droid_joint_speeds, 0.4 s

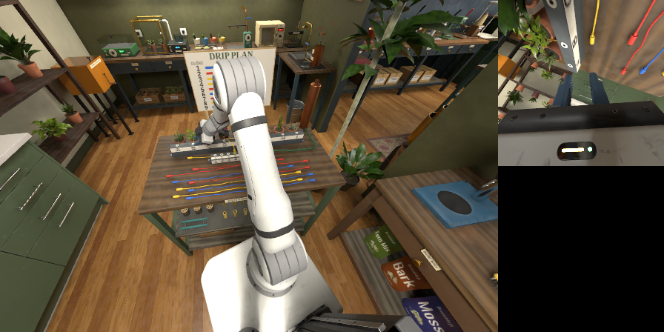R joints 5 35 103 76 34 28, 705 64 159, 50 50 -71, -86 25 -44, 26. Torso joints 551. Base. Head -26 49. Camera -6 115 719, 59 -29 -75, -45 -90 0

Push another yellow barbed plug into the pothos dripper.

[-0.05, 0.20, 0.03, 0.53, -0.02, 0.17, 0.76, 0.000, 0.000, 0.000, 0.000, 0.00, 0.00]
